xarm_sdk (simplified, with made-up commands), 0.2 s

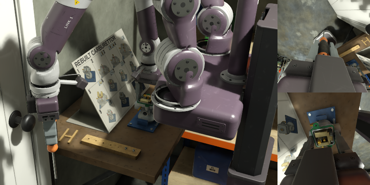R 283 -179 108, -1 -1 -100, -100 -1 1, 66. L 321 391 280, -1 0 -100, 61 -79 0, 32. Base. Camera -191 1050 852, 34 -81 -48, -92 -40 3
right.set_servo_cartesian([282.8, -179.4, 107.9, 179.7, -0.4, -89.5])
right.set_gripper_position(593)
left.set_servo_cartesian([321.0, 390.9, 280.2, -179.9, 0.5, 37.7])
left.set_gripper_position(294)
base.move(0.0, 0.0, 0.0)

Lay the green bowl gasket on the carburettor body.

right.set_servo_cartesian([281.8, -179.2, 107.3, 179.6, -0.5, -89.4])
right.set_gripper_position(584)
left.set_servo_cartesian([321.0, 391.1, 280.5, -179.8, 0.5, 37.7])
left.set_gripper_position(209)
base.move(0.1, 0.1, 0.0)
